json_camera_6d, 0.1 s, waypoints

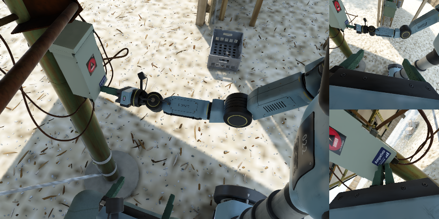R -233 -79 995, -95 -25 19, 24 -21 95, 7. L -43 185 574, 28 -38 88, 94 28 -17, 110. Camera 1840, 0 -57 -82
{"right": {"position": [-0.233, -0.079, 0.995], "rotation": [0.199, -0.944, -0.264, 0.242, -0.214, 0.946], "gripper": 0.007}, "left": {"position": [-0.043, 0.185, 0.574], "rotation": [0.184, -0.879, -0.440, 0.944, 0.283, -0.171], "gripper": 0.110}}

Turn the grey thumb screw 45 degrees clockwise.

{"right": {"position": [-0.232, -0.081, 0.997], "rotation": [0.214, -0.952, -0.220, 0.230, -0.170, 0.958], "gripper": 0.000}, "left": {"position": [-0.043, 0.184, 0.574], "rotation": [0.184, -0.879, -0.440, 0.944, 0.283, -0.172], "gripper": 0.110}}
